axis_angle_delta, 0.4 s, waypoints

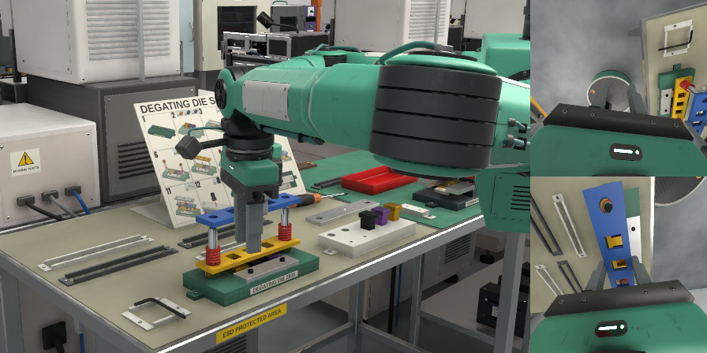R 530 90 140, 0 0 -100, -87 50 0, 48. L 452 354 180, 0 0 -100, 61 -79 0, 35. Base. Camera 181 1216 522, 27 -93 -27, -96 -28 1

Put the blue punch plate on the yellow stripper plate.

right position: 0.0 0.2 -1.6; rotation: -0.75 -0.02 -0.66 0.7; gripper: 3.8
left position: 0.0 0.0 0.0
base: 0.0 0.0 0.0
